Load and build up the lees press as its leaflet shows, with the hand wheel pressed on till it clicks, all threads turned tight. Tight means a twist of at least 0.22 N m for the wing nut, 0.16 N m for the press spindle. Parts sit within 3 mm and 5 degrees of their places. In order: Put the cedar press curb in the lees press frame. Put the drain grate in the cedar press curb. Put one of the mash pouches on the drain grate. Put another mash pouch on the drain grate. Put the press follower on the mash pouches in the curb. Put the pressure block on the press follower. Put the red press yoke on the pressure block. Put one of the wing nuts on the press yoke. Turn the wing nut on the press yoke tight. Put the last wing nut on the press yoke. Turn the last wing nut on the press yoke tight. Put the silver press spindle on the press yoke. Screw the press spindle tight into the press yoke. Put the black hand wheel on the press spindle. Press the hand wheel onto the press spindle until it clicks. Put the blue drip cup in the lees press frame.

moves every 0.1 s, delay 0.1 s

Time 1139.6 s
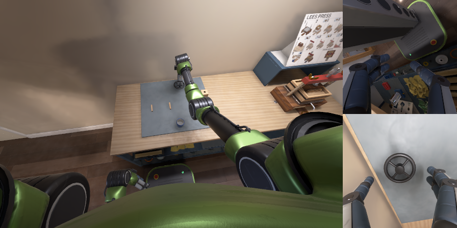C561 R515673423500600500497500400116t500433645i512566647m488566647e535622322 L459705242552582476434556550044t500531646i512470647m488470647e452628164 E491560

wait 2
R499513499
R499527499
R499533498
R500529499
R500519499
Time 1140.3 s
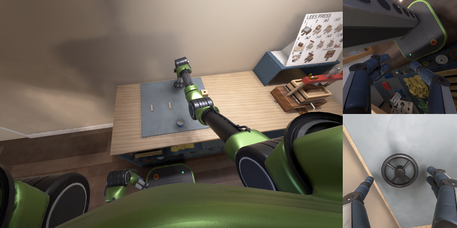C561 R515680423500600500497500400116t500433645i512566647m488566647e535622322 L459705242552582476434556550044t500531646i512470647m488470647e452628164 E491560

hold
hold
hold
hold
Rt500505500i500497500m500496500
Ri500496500
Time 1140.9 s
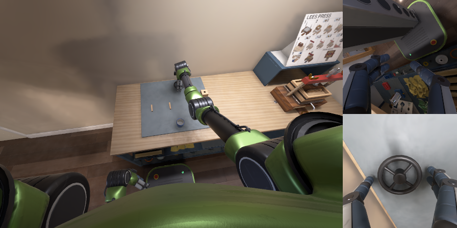C561 R515685423500600500497500400116t500433645i512566647m488566647e535622322 L459705242552582476434556550044t500531646i512470647m488470647e452628164 E491560

Rt500505500m500496500
Rt500505500i500496500m500496500
Rt500505500i500496500m500496500
Rt500505500m500496500
Rt500505500i500496500m500496500
